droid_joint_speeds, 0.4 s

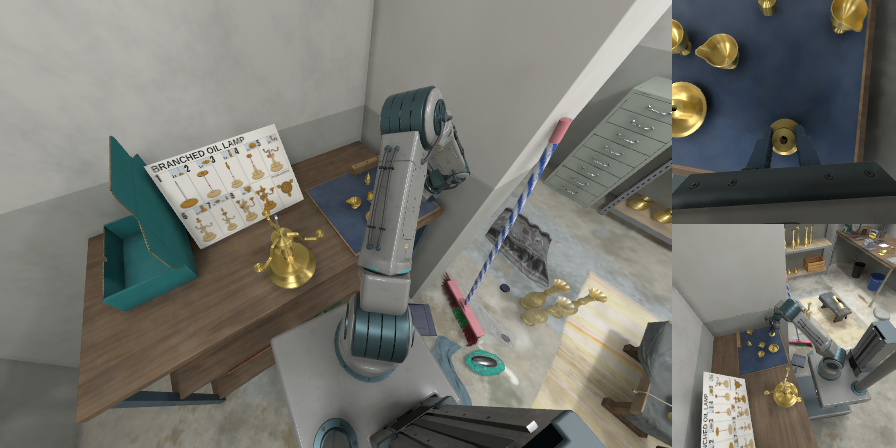R joints 32 44 -35 102 64 56 56, 424 -404 44, 39 15 -91, 35 -94 -1, 27. Torso joints 494. Base. Head -25 52. Camera -8 118 678, 56 -26 -79, -42 -91 0

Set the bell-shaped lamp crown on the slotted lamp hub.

[-0.06, -0.14, -0.06, 0.03, -0.13, 0.08, 0.09, 1.00, 0.000, 0.000, 0.000, 0.000, 0.00, 0.00]
